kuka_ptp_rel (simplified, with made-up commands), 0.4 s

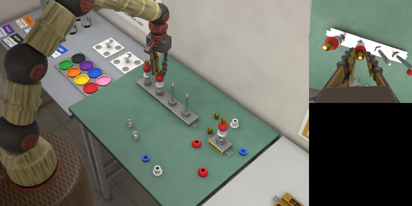R joints -8 26 24 80 0 51 -12, 673 89 162, 0 0 -100, 34 -94 0, 27. Torso joints 273. Base. Camera -88 -809 1203, 43 53 -73, 76 -65 -3

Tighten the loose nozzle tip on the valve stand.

PTP_REL {A1 0.06, A2 -0.15, A3 0.19, A4 -0.05, A5 0.21, A6 -0.21, A7 -48.27}
